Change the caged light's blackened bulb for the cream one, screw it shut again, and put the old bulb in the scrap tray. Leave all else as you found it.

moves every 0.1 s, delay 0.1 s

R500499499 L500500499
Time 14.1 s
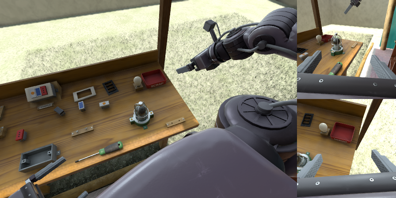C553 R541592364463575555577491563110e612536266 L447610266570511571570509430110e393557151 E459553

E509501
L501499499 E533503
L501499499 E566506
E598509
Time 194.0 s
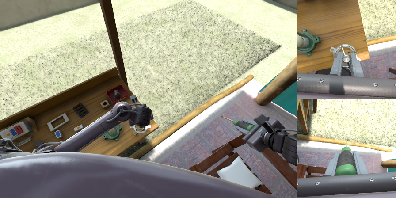C558 R593634302495577564569456558029e622552191 L487667325489592537595499531016e420619261 E511557

L482459497500490500500e525508473
L468469496500487501500e513504476
L456481495500485501500
L449490494500484500500
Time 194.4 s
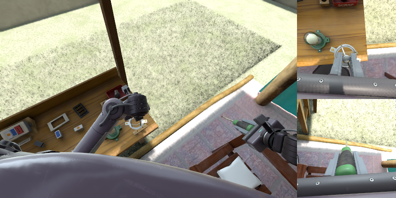C558 R593634302495577564569456558029e621552191 L476648325482592534588500548016e429623244 E511557

L447494493500484500500
L447494493501484500500
L449494493501484501500
L454495494500485501500
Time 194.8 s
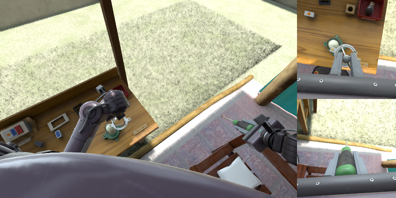C558 R593634302495577564569456558029e622552191 L454646322475592529573499568016e426621233 E511557

L470500496500488500500
L487505498500490500500
L496504499
hold
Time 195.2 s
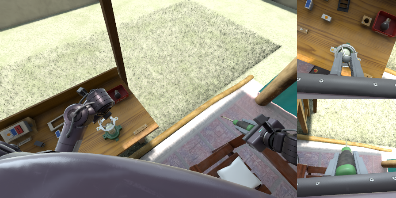C558 R593634302495577564569456558029e622552192 L443646321470592524561500579016e426620231 E511557

L499500499500500500500
hold
hold
hold
L499508500501498500500
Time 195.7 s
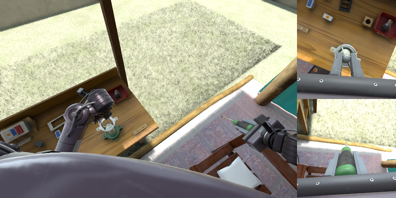C558 R593634302495577564569456558029e622552192 L443646321469592523560500580016e425620231 E511557

L499517500501497500500
L498525499
L498529499
L498530499
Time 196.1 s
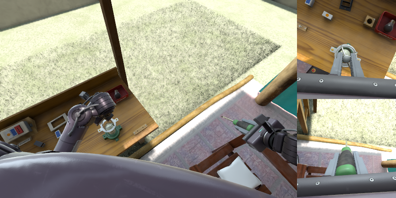C558 R593634302495577564569456558029e622552192 L443653321468592523558500581016e419618232 E511557

L499529499
L500526499
L500522499
L499516500
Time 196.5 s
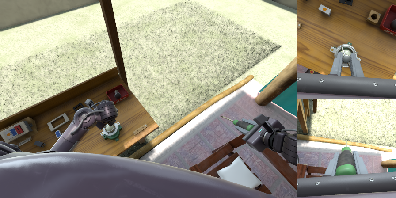C558 R593634302495577564569456558029e622552191 L443668321468592523558500581016e408614238 E511557

L499510499
hold
L499501499
hold
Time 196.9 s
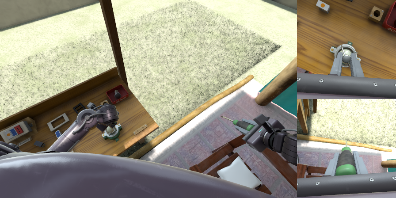C558 R593634302495577564569456558029e622552191 L443672321469592523558499581016e406613239 E511557

hold
L500499499
L501499499500501500500
hold
L499500499
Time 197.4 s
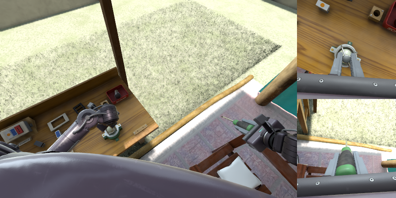C558 R593634302495577564569456558029e622552191 L443672321469592523559500581016e406613240 E511557

hold
hold
L499500498500501500500
hold
L499500498500501501500
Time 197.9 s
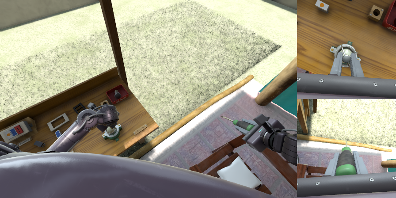C558 R593634302495577564569456558029e622552191 L443672321469592524560500580016e405613240 E511557

hold
L499499499500500500500
hold
L499500499
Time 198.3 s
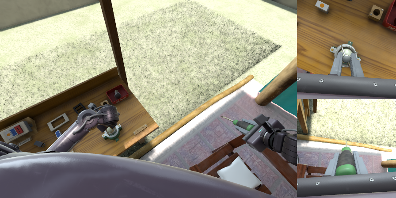C558 R593634302495577564569456558029e622552191 L443672320468592524560500580016e405613240 E511557

hold
L499500500
L499500501
hold
L500501500
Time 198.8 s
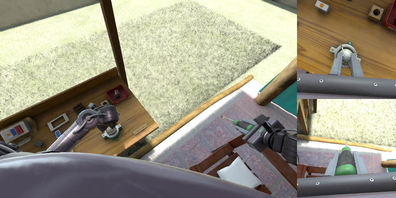C558 R593634302495577564569456558029e622552191 L443672321468592524560500580016e405613240 E511557

L500502499
L499502499
L499502499
L499502499
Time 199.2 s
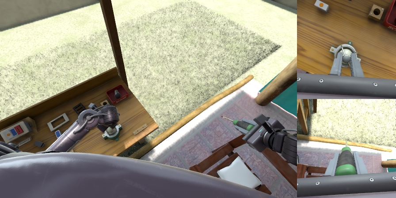C558 R593634302495577564569456558029e622552191 L443673321468592524560500580016e405613241 E511557

L499502499
hold
hold
hold
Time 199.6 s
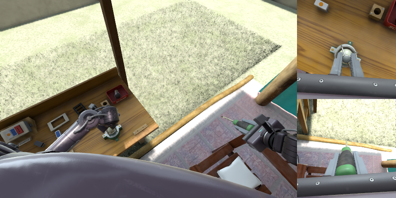C558 R593634302495577564569456558029e622552191 L443674321468592524560500580016e404612241 E511557

L499497499
L499495499
L499494499
L500494499
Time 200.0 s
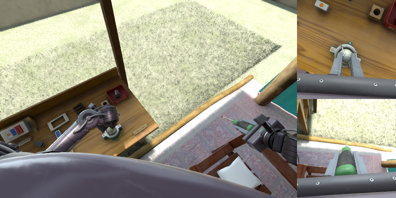C558 R593634302495577564569456558029e622552191 L443673321468592524560500580016e405613241 E511557

hold
hold
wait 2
L499500499
L499501499
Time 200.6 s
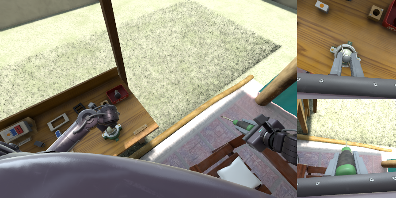C558 R593634302495577564569456558029e622552191 L443672321468592524560500580016e406613240 E511557

L499502499
L499503499
L499503499
L499502499
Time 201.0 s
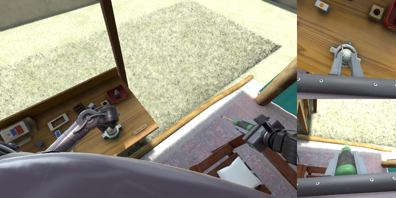C558 R593634302495577564569456558029e622552191 L443673321468592524560500580016e405613241 E511557

L499502499
hold
L499500499
hold
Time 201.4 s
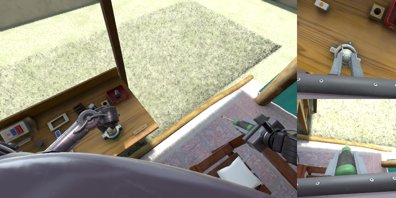C558 R593634302495577564569456558029e622552191 L443674321468592524560500580016e404612241 E511557

hold
L499501499
L499502499
L500502499
L500502499
L499502499
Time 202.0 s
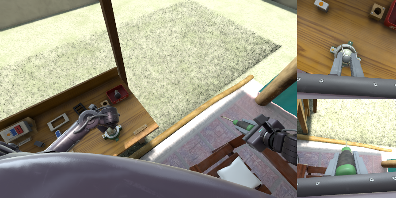C558 R593634302495577564569456558029e622552191 L443675321468592524560500580016e404612242 E511557

L499502499
hold
hold
hold
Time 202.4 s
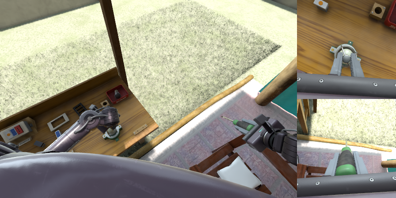C558 R593634302495577564569456558029e622552191 L443676321468592524560500580016e403612242 E511557

L499500499
L499501499500500500518
L499501499
hold
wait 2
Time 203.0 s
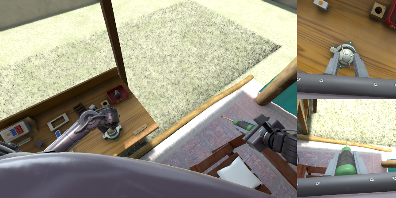C558 R593634302495577564569456558029e622552191 L443676321468592524560500580035e403612243 E511557

hold
L503489497
L507478495
L510472495500502499500
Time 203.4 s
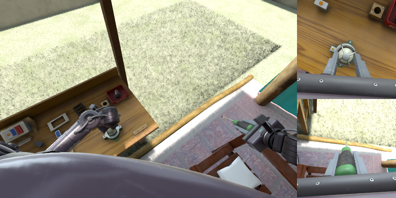C558 R593634302495577564569456558029e622552191 L444673320468592524560500580034e404612241 E511557

L511469499500506499500
L510472505500511500500
L509477512500515500500
L508479515501517500500
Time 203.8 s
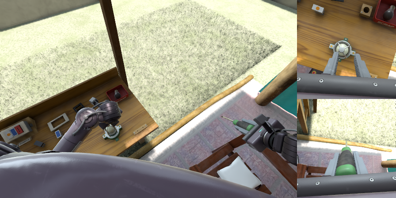C558 R593634302495577564569456558029e622552192 L449661321472592527570500572034e412616236 E511557

L508480516501518500500
L509480515501518500500
L509479515501517500500
L509480514502517501500
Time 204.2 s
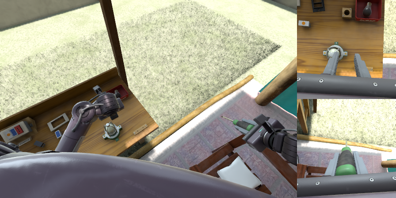C558 R593634302495577564569456558029e622552191 L454652328481592535586499550034e421620236 E511557

L508482513502516501500
L505485511502512501500
L503489508501508501500
L501494504501505500500
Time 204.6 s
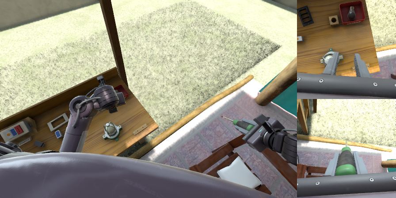C558 R593634302495577564569456558029e622552191 L457645334487591540595500531034e430622238 E511557

hold
L499500499500500500500
hold
hold
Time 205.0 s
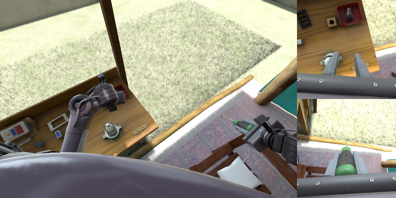C558 R593634302495577564569456558029e622552191 L458644335488591541596500528034e433623239 E511557

L498499499
B498501506
B494502516
L498500498 B489502527
B484503537
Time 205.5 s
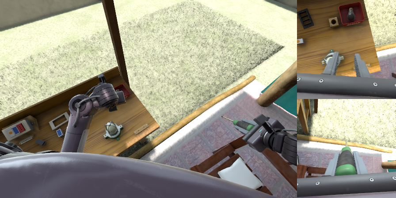C558 R593634302495577564569457558029e621552191 L457644334488591541596500528034e432623238 E511557

B480504547
B477505556
B474506563
B472506569
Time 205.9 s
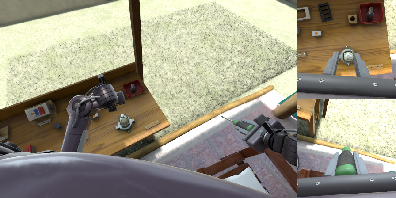C558 R593634302495577564569456558029e621552191 L457644334488591541596500528034e433623238 E511557

B470506573
B469506576
B469506576
B469505576
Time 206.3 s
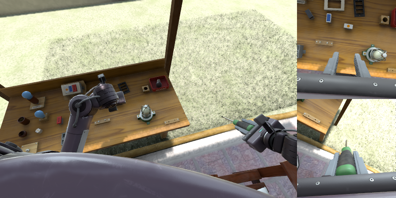C558 R593634302495577564569456558029e622552193 L457644334488591541596500528034e432623234 E511557

B469505574
B471506570
B474506564
B477505558
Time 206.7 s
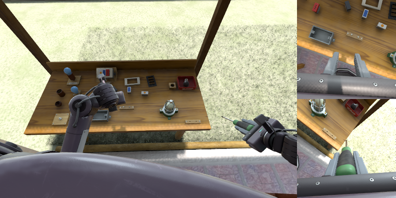C558 R593634302495577564569456558029e622552192 L458644334488591541596500528034e433623239 E511557

B480504550
B483504541
B487503531
B492502520
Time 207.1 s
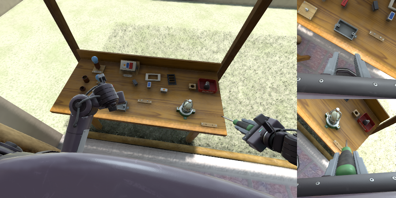C558 R593634303495577564569456558029e622552192 L458644335488591541596500528034e433623239 E511557

B497501509
hold
hold
hold
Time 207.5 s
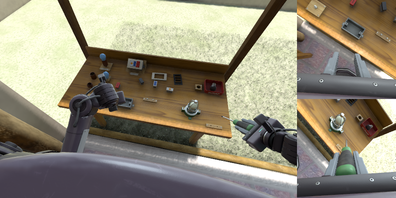C558 R593634303495577564569456558029e622552192 L458644335488591541596500528034e433623239 E511557

hold
hold
hold
hold
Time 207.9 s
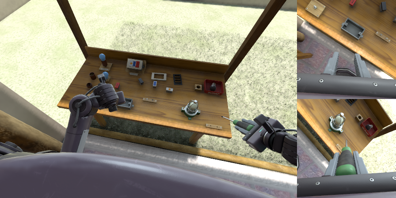C558 R593634302495577564569456558029e622552191 L457644334488591541596500528034e433623238 E511557

hold
R498503509497498498500
R496507519493495495500
R494510527489492494500
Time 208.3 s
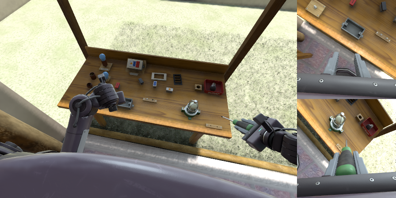C558 R593635304495578562567457560029e623552195 L457644335488591541596500528034e433623239 E511557

R494513532488491493500
R494513534487491493500
R493512533487491493500
R493511532487490494500e489491571
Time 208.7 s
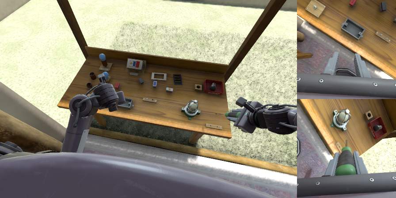C558 R591641319496590544553465577029e628549232 L457644334488591541596500528034e432623238 E511557

R493511531487489495500e483491568
R494511532487489495500
R493512533487489495500
R493512533488489496500
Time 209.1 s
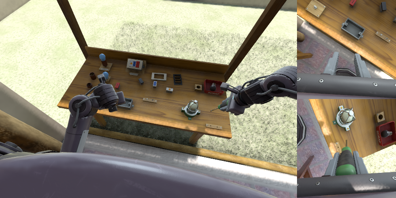C558 R589647332497596526539477589029e622547254 L457644334488591541596500528034e432623238 E511557

R493511533488489497500
R494511530487489497500
R493512527488490497500
R491513518494494498500
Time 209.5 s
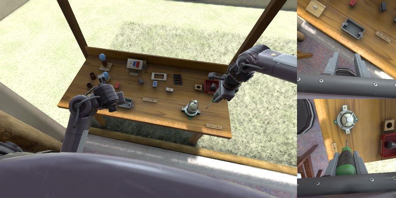C558 R587653346499600506522495597029e605549278 L457644334488591541596500528034e432623237 E511557

R491514508
R496509501
hold
hold
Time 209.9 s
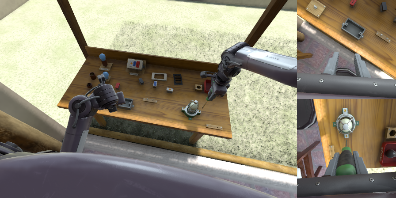C558 R584658352500600500517500599029e595553286 L457644333488591541596500528034e433623237 E511557

hold
hold
hold
R499499499
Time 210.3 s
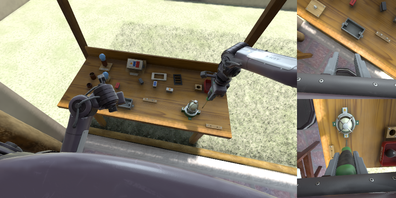C558 R584658352500600500517500599029e594553286 L457644334488591541596500528034e432623237 E511557

R499499500
hold
hold
hold
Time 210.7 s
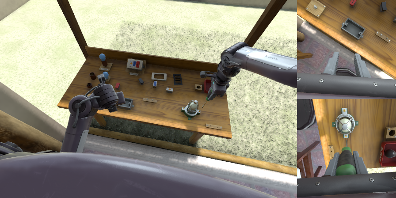C558 R584658352500600500517500599029e594553286 L457644334488591541596500528034e432623237 E511557

R498505498
R497512498499500500500
R496514498
R496512499500502500500
R498507498501510500500
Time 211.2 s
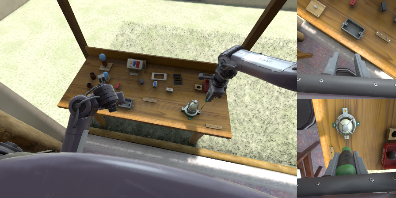C558 R583663352500600499517501599029e592556287 L457644334488591541596500528034e432623237 E511557

R500501498501517500500
R500503498500512500500
R500507498
R499508499
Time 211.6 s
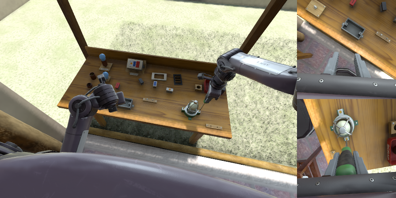C558 R582666352500600500533500594029e591559287 L457644334488591541596500528034e432623237 E511557

R499507499500504500500
R499504498500522500500
R500502498500541500500
R500502498500550501500
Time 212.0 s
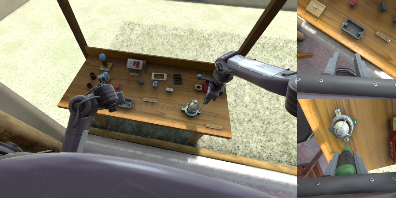C558 R582669352500600500547500588029e590562288 L457644334488591541596500528034e433623237 E511557

R500502498500552501500
R500502498500551500500
R500502498500551500500
R500502498500552500500
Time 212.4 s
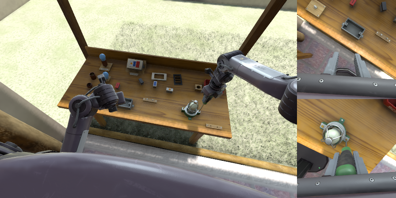C558 R582669353500600499598500522029e590568286 L457644334488591541596500528034e432623238 E511557

R500502497501552500500
R500502497501552500500
R500502498500552501500
R500502498500552501500
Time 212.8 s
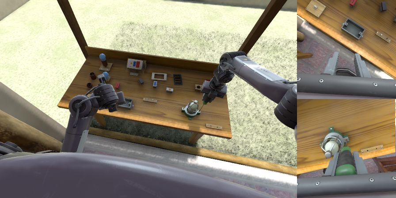C558 R583669353500600500584500446029e590572285 L458644334488591541596500528034e433623238 E511557

R499502498500552500500
R500502497500552500500
R500502497500552500500
R500502497500552500500
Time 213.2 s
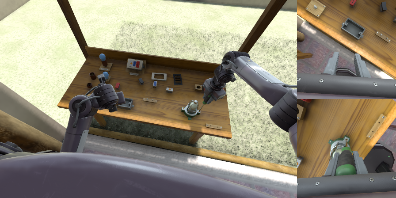C558 R583669353500600500531500405029e590574284 L458644334488591541596500528034e433623238 E511557

R499502497500552500500
R499502497500552500500
R500502498500552500500
R500502498500551500500
